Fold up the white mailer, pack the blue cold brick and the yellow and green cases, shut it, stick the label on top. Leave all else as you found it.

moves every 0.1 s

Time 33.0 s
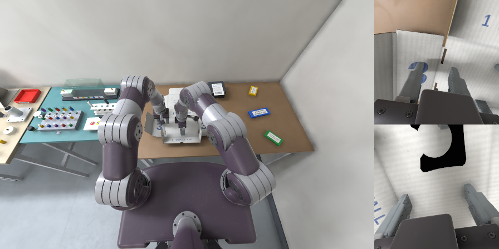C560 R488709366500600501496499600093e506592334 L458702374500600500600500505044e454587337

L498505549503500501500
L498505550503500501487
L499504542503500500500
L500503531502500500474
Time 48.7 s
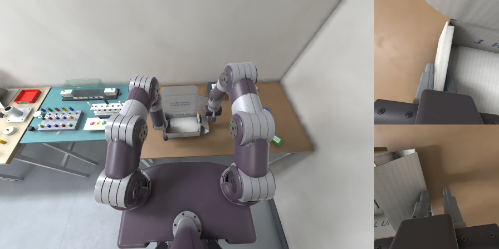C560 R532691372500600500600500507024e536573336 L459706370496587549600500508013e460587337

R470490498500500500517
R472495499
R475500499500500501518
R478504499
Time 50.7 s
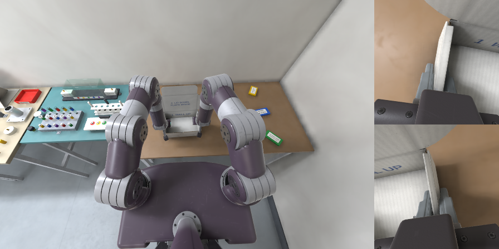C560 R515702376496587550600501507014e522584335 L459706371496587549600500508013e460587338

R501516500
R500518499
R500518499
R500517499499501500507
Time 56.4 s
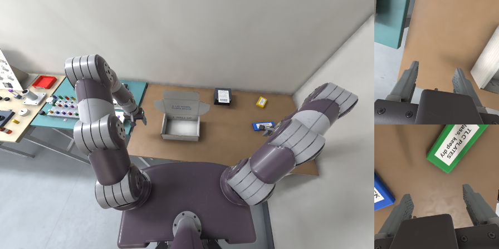C560 R617695333500600500489500401087e595574313 L425681357499600500600501507060e432561326

B521447562
B518455554
B515464543
B510476529
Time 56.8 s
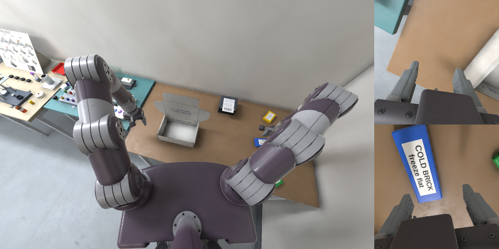C560 R616695333500600499489499401087e593574313 L424681356499600500600501507060e431561325

hold
hold
hold
hold
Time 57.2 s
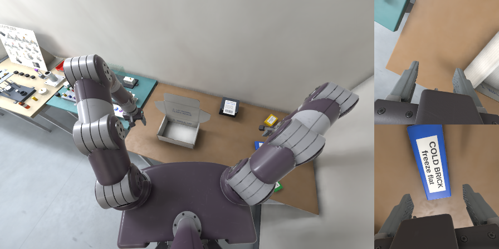C560 R616695333500600500489500401087e595574313 L425681356500600501600500507060e432561325

L502500501500500500500
L502500501
hold
hold
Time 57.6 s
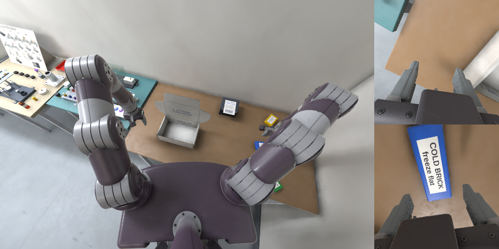C560 R616695333500600499489499401087e595574313 L425681356500600500600500507060e432561325

hold
R499486499
R500478499501500500500
R501492499
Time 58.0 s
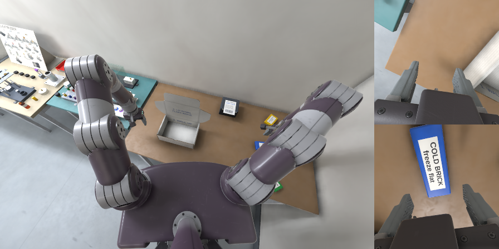C560 R617691333500600500489500401087e594570311 L425681357500600500600500507060e432561325

R501511498
R501514498
hold
R499499499500500499500
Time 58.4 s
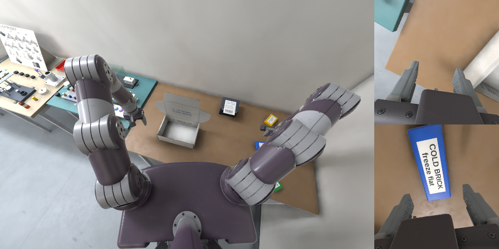C560 R617694332499600500489500401087e595574312 L425681357500600500600500507060e432561325

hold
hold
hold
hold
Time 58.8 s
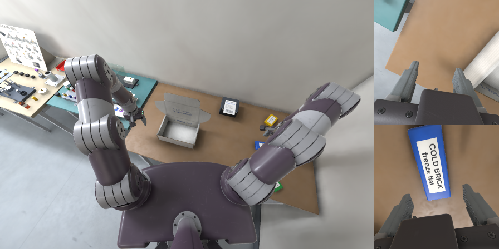C560 R617694332500600500489500401087e595573312 L425681357500600500600500507060e432561325

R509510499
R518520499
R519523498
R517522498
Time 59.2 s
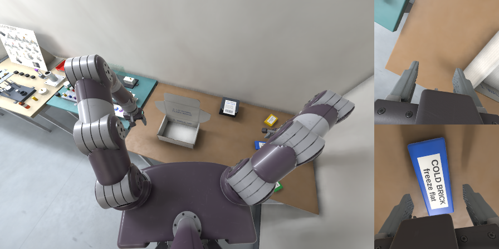C560 R624702332500600500489500401087e599581312 L425681357500600500600500507060e432561325

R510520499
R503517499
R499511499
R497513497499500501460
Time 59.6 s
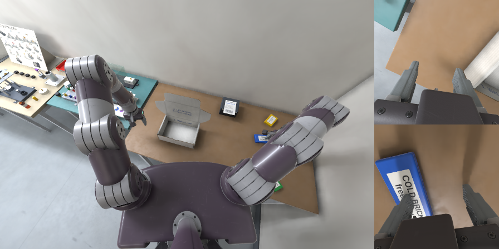C560 R627706333501600503489503401086e603587313 L426681357500600501600500507060e433562327

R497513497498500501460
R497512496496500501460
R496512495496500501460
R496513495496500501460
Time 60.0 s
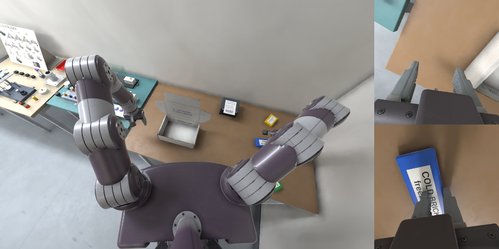C560 R627706333501600503488503401018e603586312 L426681357500600500600500507060e433562326

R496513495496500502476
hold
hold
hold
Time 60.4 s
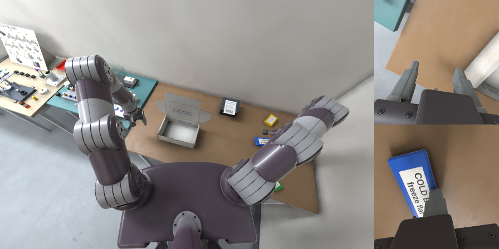C560 R627706333501600501488501401000e603587313 L426681357500600501600500507060e433562326

hold
R499506498
R499499499499500501510
R499492500
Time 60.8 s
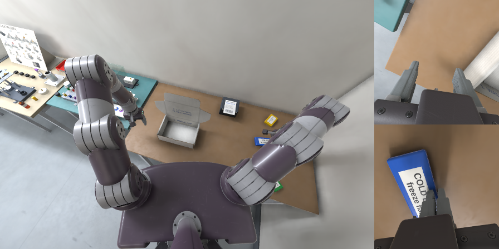C560 R626705332500600500488500401010e601586312 L425681357500600500600500507060e432561325

R500487502500499500528
R500486505
R499488507500499500526
R499490509500498500500
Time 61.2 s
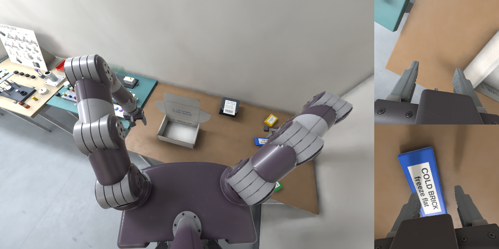C560 R626700335500600500490500401061e600583313 L425681357500600500600500507060e432561326

R500492509500498500526
R500492509500498500500
R499492508
R499494504
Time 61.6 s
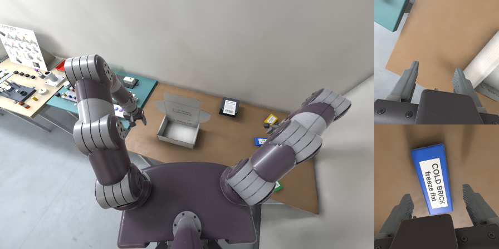C560 R626698339500600500492500400086e598581314 L425681357500600500600500507060e432561325

hold
hold
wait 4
R499500499
hold
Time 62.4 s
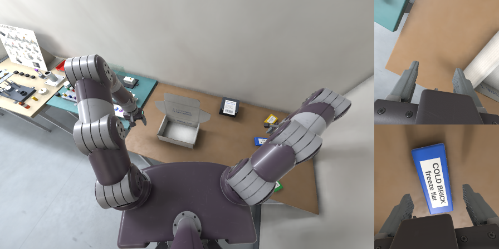C560 R626698339500600500492500400086e598581314 L425681357500600500600500507060e432561325

R499499499
hold
R499501499
R499510500
R499519501
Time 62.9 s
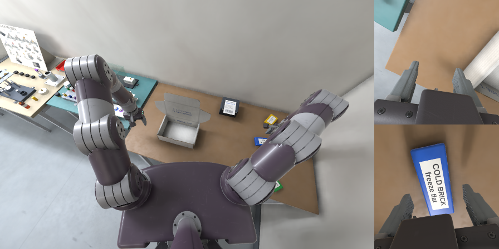C560 R626701339500600500492500400086e599582315 L425681357500600500600500507060e432561326

R499520501
R500516500
R500513499
R499511499
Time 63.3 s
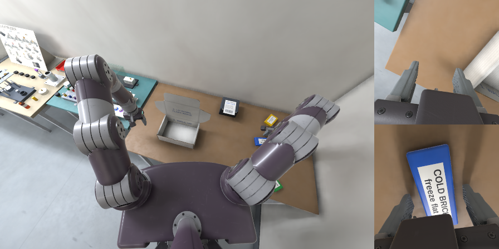C560 R626708339500600500492500400086e600589316 L425681357500600500600500507060e432561325

R499506499
hold
R499499499
R499499499500499500484
hold
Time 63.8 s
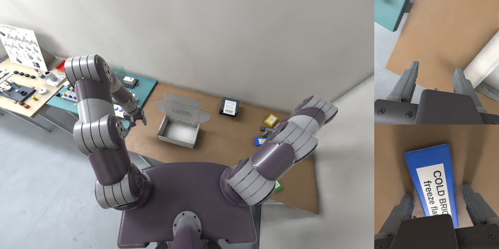C560 R626709339500600500492500400086e600591316 L425681357500600500600500507060e432561325

hold
hold
R499499499501500500460
R499499499501500500460
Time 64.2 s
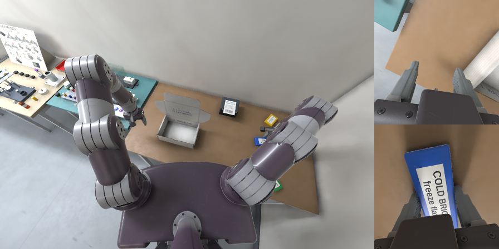C560 R626709340500600500493500400057e600591316 L425681357500600500600500507060e432561325

R499499499500500500490
R499499499500500500490
R500499499500500500490
hold
hold
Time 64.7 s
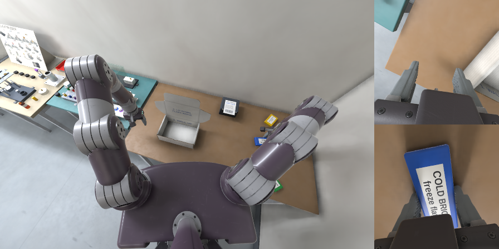C560 R626709339500600500493500400057e600591316 L425681357500600500600500507060e432561325

hold
R489480499500494500500
R477463498500486500500
R461465496501477500500
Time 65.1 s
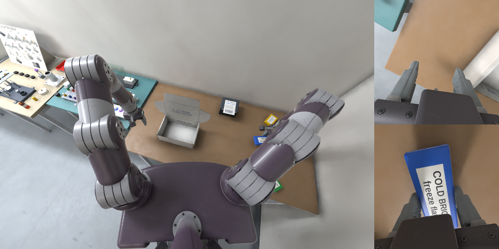C560 R620700339501600500507500400057e597583316 L425681356500600500600500507060e432561325

R447477493500470500500
R441484493500467500500
R439485494500466501500
R439485493499465501500
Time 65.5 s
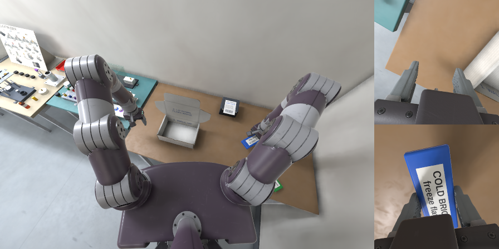C560 R595694337501600500553500415057e584571319 L425681357500600500600500507060e432561325

R439485492499465501500
R439486493500465501500
R438486493500465501500
R439486493500466501500
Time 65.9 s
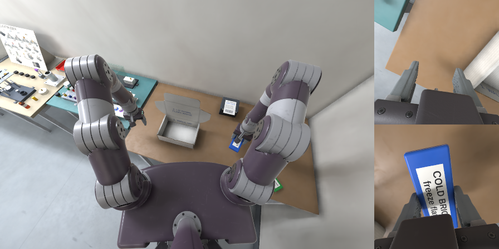C560 R569688334501600500588500452057e567563322 L425681357500600500600500507060e432561325

R439486493500466501500
R439486492500465500500
R440487492500465500500
R440489496500465500500
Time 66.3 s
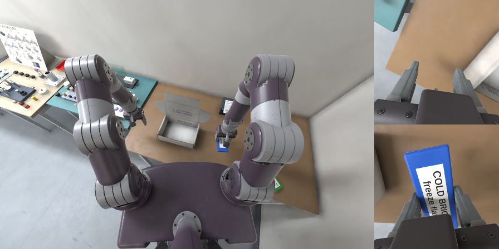C560 R547683332500600501600500494057e546557320 L425681357500600500600500507060e433561325

R441492501499465500500
R442497509499465500500e454499507 Le500501499
R443500517500465501500
R443502523500465501500
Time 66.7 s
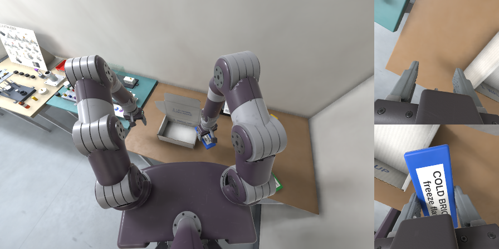C560 R519681337501600500587499550057e527556320 L425681357500600500600500507060e433562325

R443502526500465502500
R443502527500465502500
R443502527500465501500
R444502527501465501500
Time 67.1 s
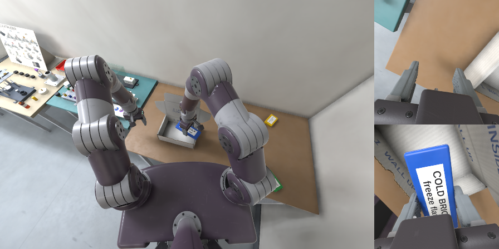C560 R495683348501600499551500586057e512562321 L425681357500600500600500507060e433561325

R447502525501467501500
R466500516501479501500
R488499506500492501500
hold
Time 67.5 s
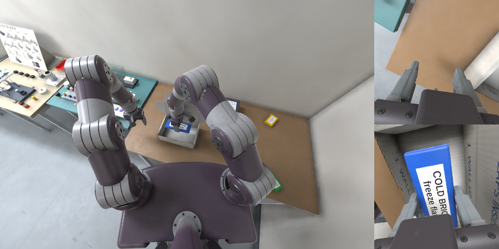C560 R484683354501600500528500596057e505568322 L426681356500600500600500507060e433561325

hold
hold
hold
hold
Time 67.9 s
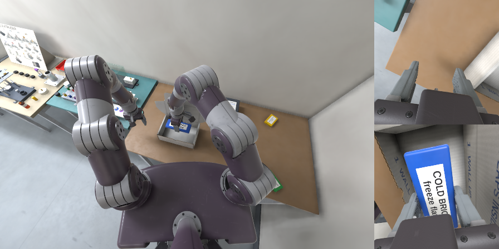C560 R483683354501600500528500596057e505568322 L426681356500600500600500507060e433561325

hold
hold
R502514500
R501529500
R501537499
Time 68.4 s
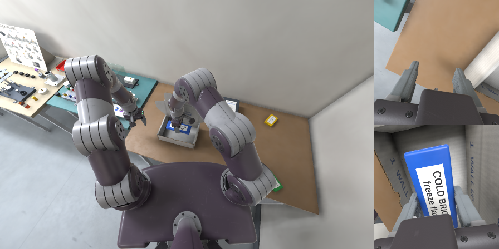C560 R483689354501600499528500596057e504573324 L425681357500600500600500507060e433561325

R501536499
R501533499501499501500
R501528499
R501521499
